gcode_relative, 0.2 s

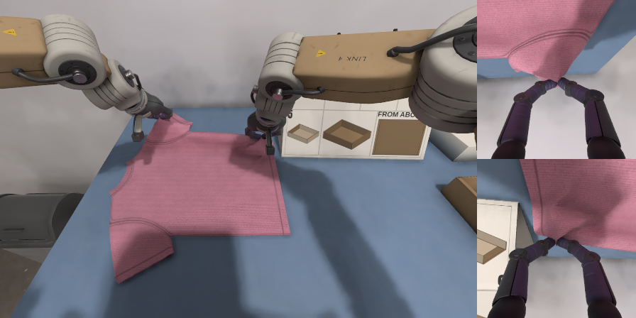R 595 -64 858, 54 1 -84, -2 100 0, 0, tips 0 -9 145, 0 7 144. L 623 227 907, 69 1 -73, -1 100 0, 0, tips 0 10 145, 0 -6 144. Base. Head 0 45. Camera 119 1 1243, 70 0 -71, 0 -100 0

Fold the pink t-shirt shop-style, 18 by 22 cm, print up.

T1 G91 G1 X-6.1 Y0.2 Z3.0 A-0.1 B-0.6 C0.0 S0.0
T2 G91 G1 X-13.0 Y-0.2 Z6.3
T2 M100 (thumb) 0.0 -1.3 -0.4
T2 M100 (index) 0.0 1.1 -0.9
